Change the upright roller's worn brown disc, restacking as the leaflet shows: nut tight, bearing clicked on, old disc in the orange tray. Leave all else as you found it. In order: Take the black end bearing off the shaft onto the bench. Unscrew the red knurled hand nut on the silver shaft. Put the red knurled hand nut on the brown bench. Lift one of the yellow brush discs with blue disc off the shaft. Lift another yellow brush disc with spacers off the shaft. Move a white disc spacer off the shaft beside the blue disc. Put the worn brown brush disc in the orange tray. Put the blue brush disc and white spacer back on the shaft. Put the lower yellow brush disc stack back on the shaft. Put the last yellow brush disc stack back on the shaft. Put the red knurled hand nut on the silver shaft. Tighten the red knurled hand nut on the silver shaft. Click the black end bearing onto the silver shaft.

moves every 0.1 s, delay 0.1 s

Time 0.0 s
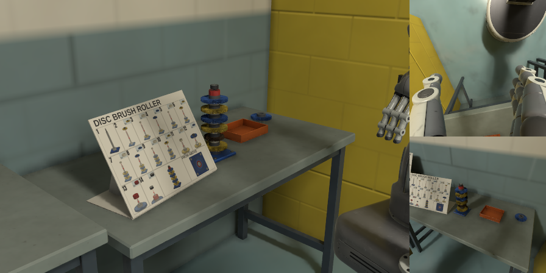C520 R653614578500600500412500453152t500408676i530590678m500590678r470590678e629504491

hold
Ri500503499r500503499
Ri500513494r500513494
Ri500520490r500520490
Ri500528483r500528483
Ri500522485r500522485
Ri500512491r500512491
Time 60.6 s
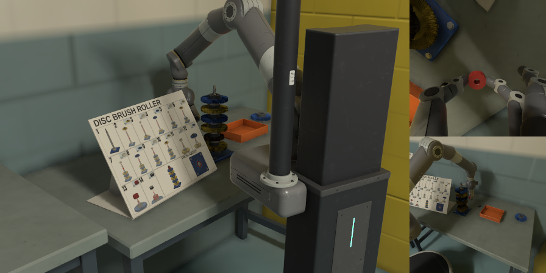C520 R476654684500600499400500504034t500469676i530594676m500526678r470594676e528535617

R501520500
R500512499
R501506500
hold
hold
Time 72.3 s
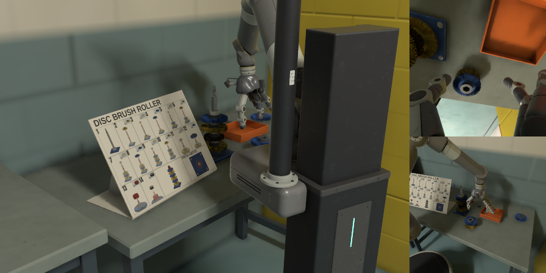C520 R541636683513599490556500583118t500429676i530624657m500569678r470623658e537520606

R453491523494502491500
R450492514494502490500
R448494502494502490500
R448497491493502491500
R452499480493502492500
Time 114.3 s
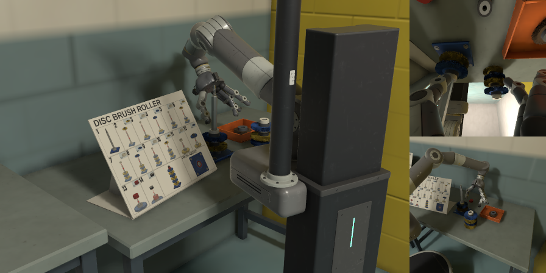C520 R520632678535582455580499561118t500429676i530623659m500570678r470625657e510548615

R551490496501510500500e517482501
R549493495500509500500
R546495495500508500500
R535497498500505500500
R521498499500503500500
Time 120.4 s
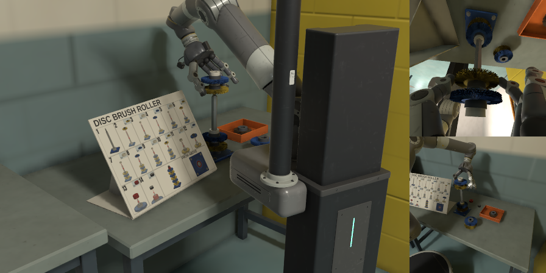C520 R506603657543582462564501577092t500438676i530608670m500554678r470596676e508527591

R500517500
R500519500
R501522499
R500522500
R500522500
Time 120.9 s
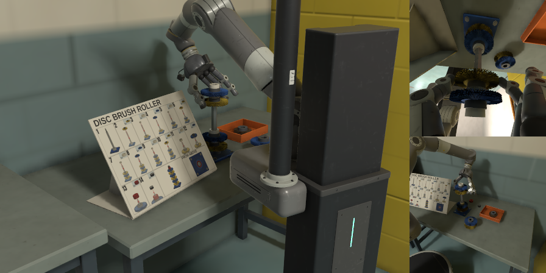C520 R506615657544582462564502577092t500438676i530608670m500554678r470596676e505531593

R501523500
R501523500
R501525500
R500527500
R501525500
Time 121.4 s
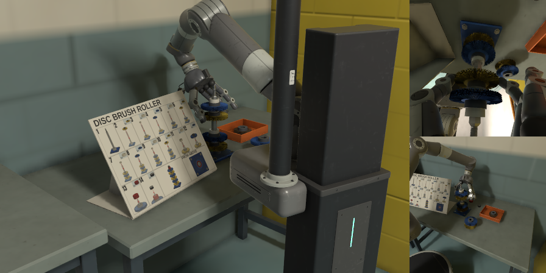C520 R506629657544582462564502577092t500438676i530608670m500554678r470596676e502536595

R501522500
R500517500
R500512499
hold
hold
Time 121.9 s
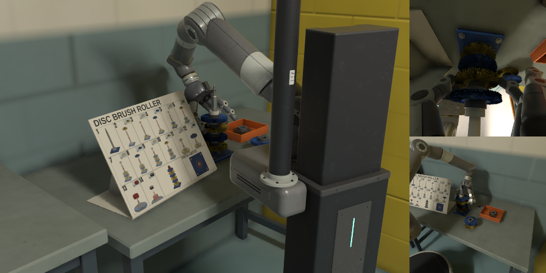C520 R506637657544582462564501577092t500438676i530608670m500554678r470596676e500539596

R501500500
hold
Rt500512500m500482499r500499501
R500500500t500504500m500494500r500499500
Rt500499500m500501500r500500499
Rt500498500m500502500r500501500
Rt500497500m500503500r500501500
R500500501t500496500m500504500
R499500501t500489500i500508494m500513500r500513493
R494499504t500491500i500512491r500517490
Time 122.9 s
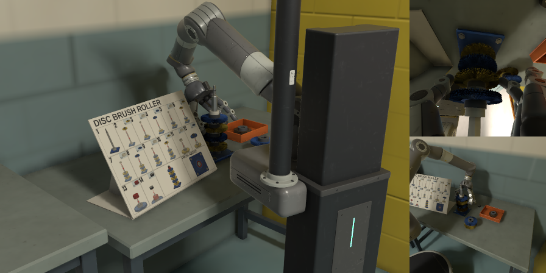C520 R506637657543582463564501577101t500434676i530608670m500559678r470596676e500539597

R489497509t500495500i500512490r500520488
R481495516i500509493r500516489
R475494520t500501500i500506494r500511491
R476494521r500506494
R480495521500500501500i500503498r500504496
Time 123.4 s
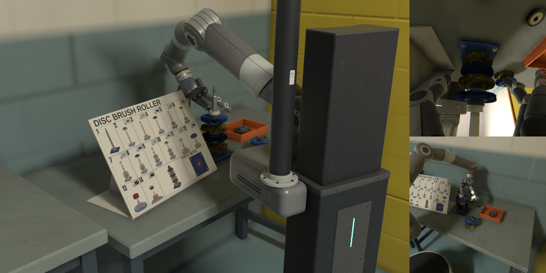C520 R497634665544582463564501577117t500429676i530622659m500569678r470620661e499548604

R493495527502499503500r500503497
R507496534504499505500r500503497
R518496539505499506500
R525497542506499507500r500503497
R532499539506499508500r500503497e518496513
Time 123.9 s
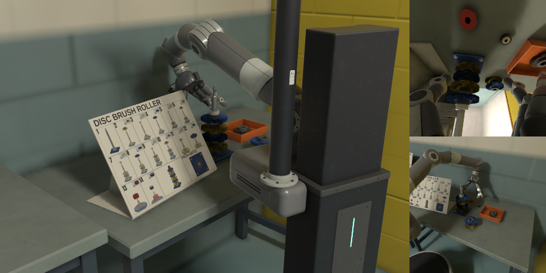C520 R498632683538587468562501578117t500429676i530625657m500569678r470618663e505553614

R539500533507498509500
R545502521508498509500
R549504507508499509500r500506495
R547506492508499509500r500506495
R542507480507498508500
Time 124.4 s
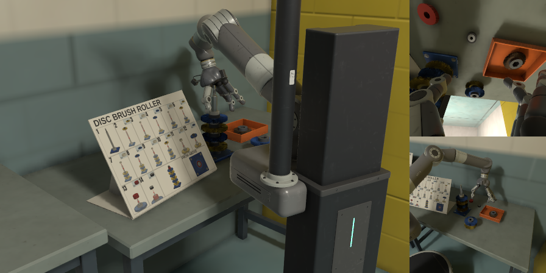C520 R521634694525595480560502580117t500429676i530625657m500569678r470617664e515539612

R538507470507498508500r500505496
R536508465507499508500r500505496
R535509461507499508500r500505496
R533509460506499508500r500504496
R532508461505499507500
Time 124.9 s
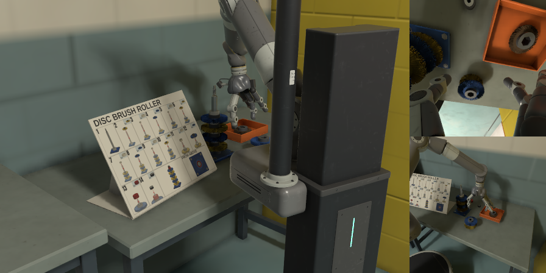C520 R541639677509599493557500582117t500429676i530625657m500569678r470623659e529517596

R532508465505499506500r500503497
R527507475504499505500r500505496
R520505486
R510503495500500501500r500503497
R503501499
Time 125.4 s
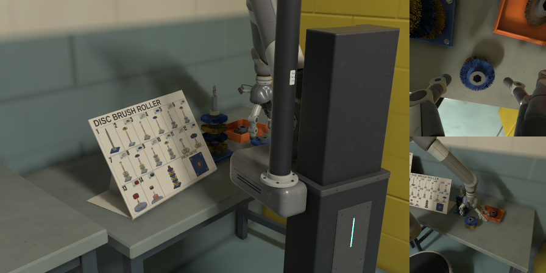C520 R554643663500600500556500583117t500429676i530625657m500569678r470625657e540509589

hold
hold
R500507500
R500514500
R500522500
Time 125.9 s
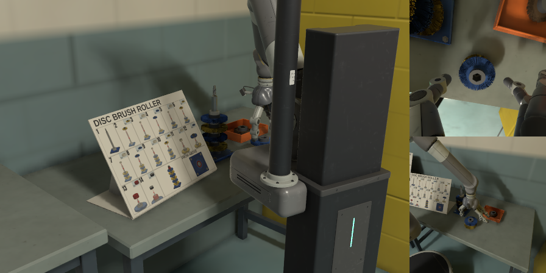C520 R555646663500600500556500583117t500429676i530625657m500569678r470625656e539511591

R500527500
R500528500
R501524500
R500517499
R500511499
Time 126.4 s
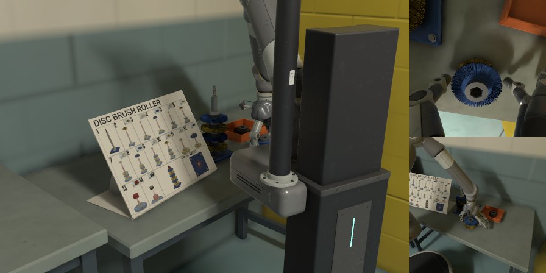C520 R555659663500600500556500583117t500429676i530625657m500569678r470625656e536516600

R500505500
hold
hold
Rt500508500m500491500
Rt500512500m500487500
hold
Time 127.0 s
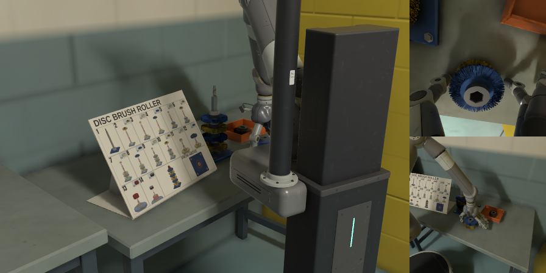C520 R555660663500600500556500583112t500431676i530625657m500566678r470625656e536516600

Rt500508500m500487500
Rt500506500m500488501
Rt500496500m500499500
R500502499t500498500i500499501m500494500r500498502
Rt500503501i500494505m500488500r500493506
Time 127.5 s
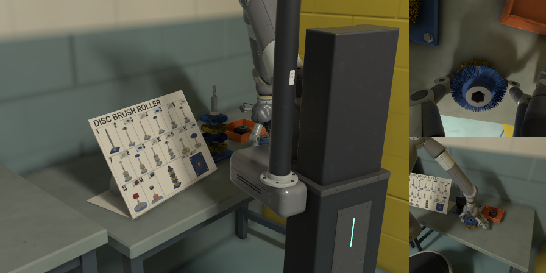C520 R555660663500600500556500583097t500437676i530625657m500557678r470625656e536516600

Rt500508501i500493506m500482500r500493506
Ri500493506r500492506
R500498499t500513500i500492506m500480499r500492506
R500493499i500492506r500492506
R500482500t500514499i500492506r500492505e499493488
